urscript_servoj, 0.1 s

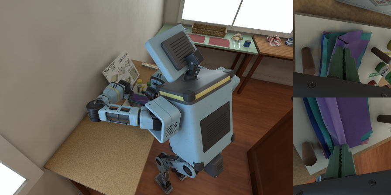R joints 121 -9 -108 105 -95 96 78, 351 32 877, 24 -36 -90, 52 -73 43, 2. L joints 111 48 -97 110 78 -56 -80, 519 150 879, 25 -34 -91, 52 -74 42, 2. Torso joints 413. Base. Camera -282 592 1749, 57 -44 -69, -59 -81 3
servoj([2.1126, -0.1535, -1.8812, 1.8309, -1.6524, 1.6731, 1.3619]) # right
rq_move(251) # right
servoj([1.9316, 0.8362, -1.6950, 1.9264, 1.3663, -0.9813, -1.3938]) # left
rq_move(250) # left
set_torso([0.413])
set_base([0.000, 0.000, 0.0000])

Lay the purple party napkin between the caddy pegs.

servoj([2.1089, -0.1730, -1.8892, 1.8189, -1.6564, 1.6796, 1.3716]) # right
rq_move(255) # right
servoj([1.9242, 0.8496, -1.6958, 1.9342, 1.3592, -0.9683, -1.3981]) # left
rq_move(243) # left
